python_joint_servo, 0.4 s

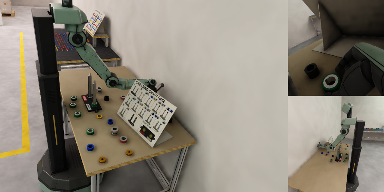R joints 8 31 58 -58 -95 156, 642 -308 24, 37 -65 -66, -86 -50 1, 37, tips 19 17 149, 20 95 150, 8 52 90, -13 49 80. Torso joints 620. Base. Camera -189 -1387 947, 45 74 -51, 88 -45 13
arm.servo_j([0.147, 0.542, 1.006, -1.014, -1.658, 2.731])
arm.gripper.move(0.037)
arm.move_thumb(0.019, 0.017, 0.149)
arm.move_index(0.020, 0.095, 0.150)
arm.move_middle(0.008, 0.052, 0.090)
arm.move_ring(-0.013, 0.049, 0.080)
torso.move(0.620)
base.move(0.000, 0.000, 0.000)

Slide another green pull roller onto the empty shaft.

arm.servo_j([0.158, 0.562, 0.954, -1.009, -1.629, 2.753])
arm.gripper.move(0.027)
arm.move_thumb(0.019, 0.023, 0.149)
arm.move_index(0.020, 0.087, 0.150)
